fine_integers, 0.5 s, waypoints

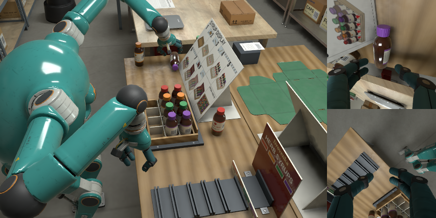R 310 -398 192, 0 0 -100, -76 66 0, 35, tips 0 -27 146, 12 25 147, -12 25 146. L 560 364 79, 33 41 -85, -94 14 -30, 59, tips 0 38 146, 12 -37 146, -12 -37 147. Base. Camera 291 -908 856, 13 73 -67, 99 -17 1
31046,-39835,19169,-13029,28539,-10,3479,0,-2666,14573,1151,2511,14654,-1152,2535,14629,56011,36416,7943,-17606,18964,1034,5866,0,3846,14557,1152,-3714,14648,-1151,-3746,14698,0,0,0

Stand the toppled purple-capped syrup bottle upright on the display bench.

31040,-39847,19143,-13031,28541,-9,3399,0,-2662,14579,1151,2523,14648,-1152,2479,14619,57731,38353,3758,-17526,19041,1013,5698,0,3658,14558,1151,-3531,14649,-1152,-3562,14699,-14,9,-3
